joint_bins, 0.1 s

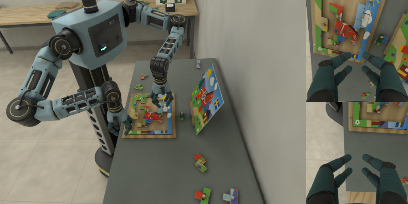R joints 22 65 -41 131 61 -93 20, 343 -247 169, 0 0 -100, 83 56 0, 24, tips 18 -20 131, 19 20 131, -19 19 131, -19 -19 131. L joints 77 17 -96 98 -104 81 126, 408 -4 170, 1 0 -100, 72 69 1, 24, tips 19 20 131, 19 -20 131, -19 -20 131, -19 20 131. Torso joints 815. Base. Camera 832 -630 855, -46 59 -67, 83 55 -8

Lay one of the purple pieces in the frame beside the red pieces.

128 128 128 128 128 128 128 55 128 128 128 128 128 128 128 128 128 128 128 128 128 148 126 144 127 127 122 56 128 128 128 128 128 128 128 128 128 128 128 128 128 128 128 128
